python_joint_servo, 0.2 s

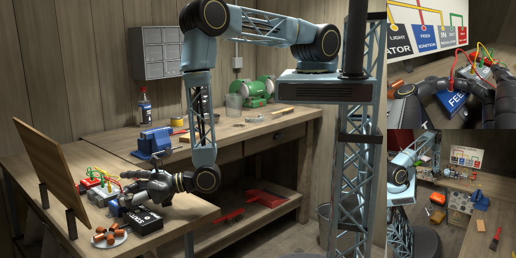R joints -52 75 9 103 39 -82 82, 598 554 52, 94 27 -21, 28 -96 0, 5, tips 0 -16 157, 30 97 176, 0 13 159, -30 108 171. Torso joints 716. Base. Camera 32 1384 510, 34 -91 -25, -94 -34 -4
arm.servo_j([-0.904, 1.307, 0.156, 1.805, 0.688, -1.425, 1.434])
arm.gripper.move(0.005)
arm.move_thumb(0.000, -0.016, 0.157)
arm.move_index(0.030, 0.097, 0.176)
arm.move_middle(0.000, 0.013, 0.159)
arm.move_ring(-0.030, 0.108, 0.171)
torso.move(0.716)
base.move(0.000, 0.000, 0.000)

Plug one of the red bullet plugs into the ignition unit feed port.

arm.servo_j([-0.904, 1.308, 0.157, 1.806, 0.689, -1.424, 1.434])
arm.gripper.move(0.000)
arm.move_thumb(0.000, -0.016, 0.158)
arm.move_index(0.030, 0.098, 0.176)
arm.move_middle(0.000, 0.012, 0.159)
arm.move_ring(-0.030, 0.108, 0.170)
